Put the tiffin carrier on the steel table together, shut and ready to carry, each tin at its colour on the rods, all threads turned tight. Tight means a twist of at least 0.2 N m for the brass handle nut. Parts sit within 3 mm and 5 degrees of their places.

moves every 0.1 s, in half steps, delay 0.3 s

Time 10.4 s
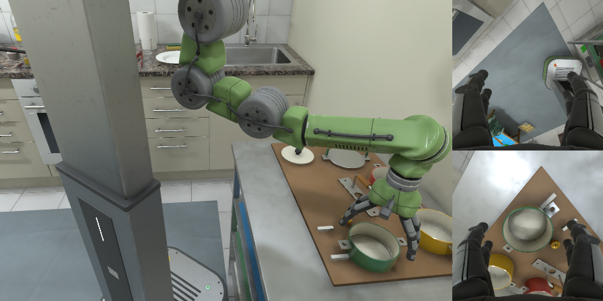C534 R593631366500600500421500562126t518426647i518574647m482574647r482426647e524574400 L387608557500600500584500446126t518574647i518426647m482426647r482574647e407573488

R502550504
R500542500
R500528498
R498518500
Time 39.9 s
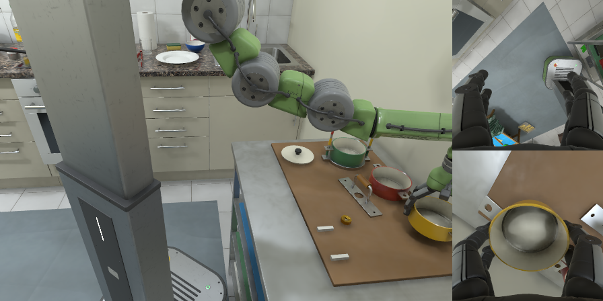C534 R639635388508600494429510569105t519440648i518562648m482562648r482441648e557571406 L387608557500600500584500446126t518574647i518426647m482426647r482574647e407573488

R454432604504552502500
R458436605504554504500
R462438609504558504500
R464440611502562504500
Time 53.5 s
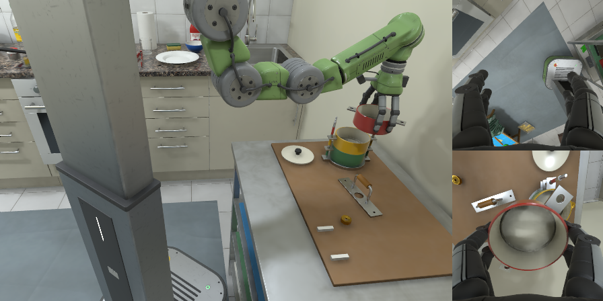C534 R617601456501600501495500600104t519440648i518561648m482561648r482441648e548566432 L387608557500600500584500446126t518574647i518426647m482426647r482574647e407572488

R495536536502458498500
R496530522500472498500t499516502i500473502m500473502r500526501
R497522510500486500500
R498514504
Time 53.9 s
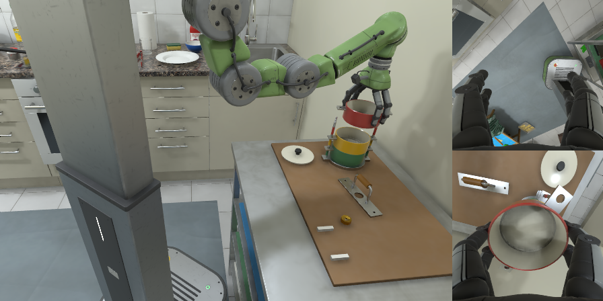C534 R614604467500600500451499587104t519440648i518561648m482561648r482441648e547566437 L387608557500600500584500446126t518574647i518426647m482426647r482574647e407572488

R500508498
Re486458495
R498500498t500517501i500472501m500472501r500528500
Re486458495
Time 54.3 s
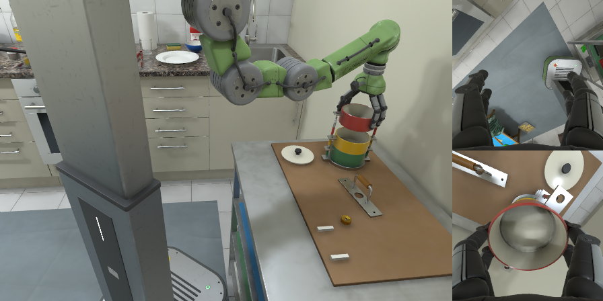C534 R614610471500600500440500580105t519440648i518561648m482561648r482441648e547568439 L387608557500600500584500446126t518574647i518426647m482426647r482574647e407572488

hold
Re489458493
Ri500473501m500473501r500526501e489458493
Re489458493
Rt499515501i500474501m500474501r500525501e489458493
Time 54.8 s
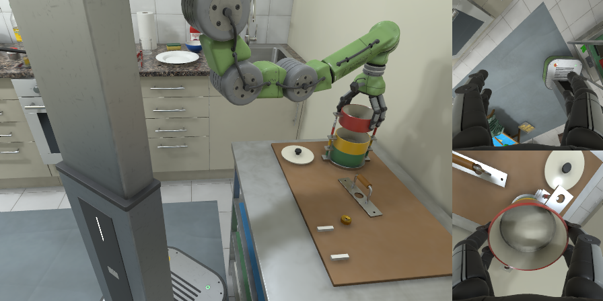C534 R614610471500600501440500580105t519440647i518561648m482560648r482441648e547569439 L387608557500600500584500446126t518574647i518426647m482426647r482574647e407572488

Re489458493
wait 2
Ri500475502m500476501r500524501
R498502498500500498500
Rt500514502i500476502m500477502
R498502498502500498500i500477502r500523502
hold
R500504498
R500506498t499515502i500475502m500476502r500525501
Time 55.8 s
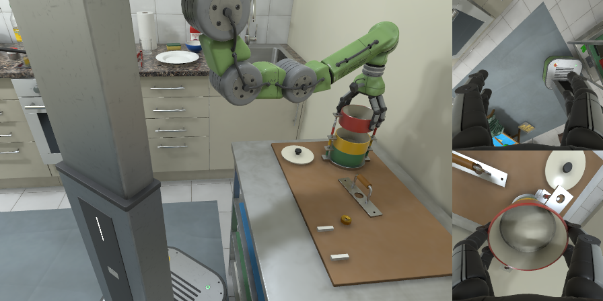C534 R614610470501600501440500580105t519440647i518561648m482561648r482441648e546569438 L387608557500600500584500446126t518574647i518426647m482426647r482574647e407572488

R498508498t499516502i500474502m500475502
R498510500
R498512500m500474502r500526501
R498510498i500473502
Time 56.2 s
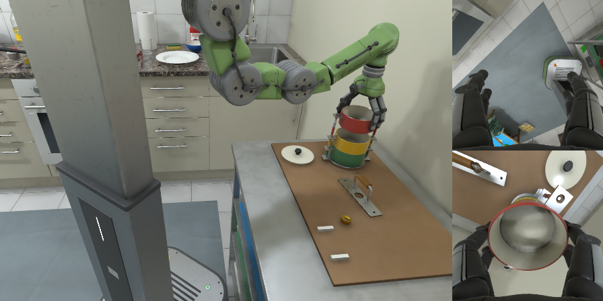C534 R614611470501600501440499580105t519440648i518561648m482561648r482441648e546570438 L387608557500600500584500446126t518574647i518426647m482426647r482574647e407572488

R498510498
R498512498t499517502
R498512498
R498512498
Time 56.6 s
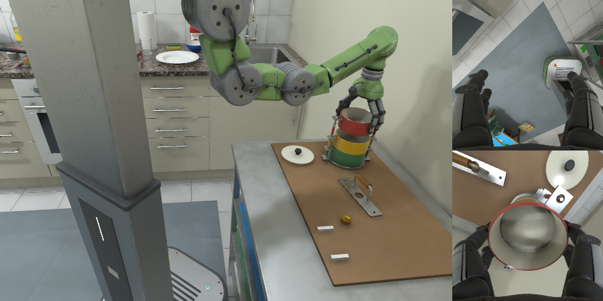C534 R614613470501600501440499580105t519440648i518561648m482561648r482441648e546572438 L387608557500600500584500446126t518574647i518426647m482426647r482574647e407572488

R498510500m500473501r500527500
R498510500
R500510498
R500512498
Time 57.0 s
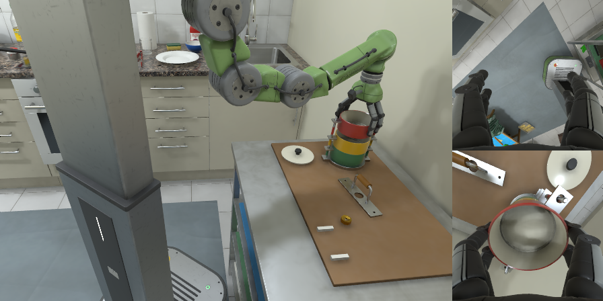C534 R614616470501600501440500580105t519440648i518561648m482561648r482441648e545573438 L387608557500600500584500446126t518574647i518426647m482426647r482574647e407572488

R498512498
R498510498
R498510498
R498510500t500516501r500526501
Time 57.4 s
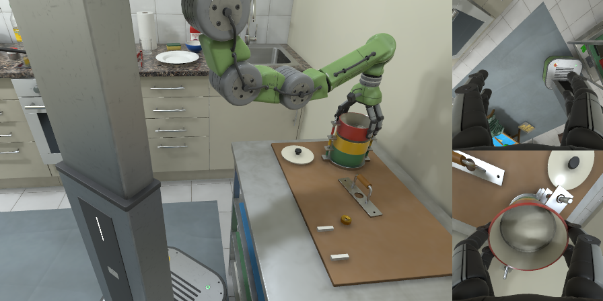C534 R614618470501600501440500580105t519440648i518561648m482561648r482441648e545574438 L387608557500600500584500446126t518574647i518426647m482426647r482574647e407572488

R498512500
R498512498
hold
Rm500474501r500525501
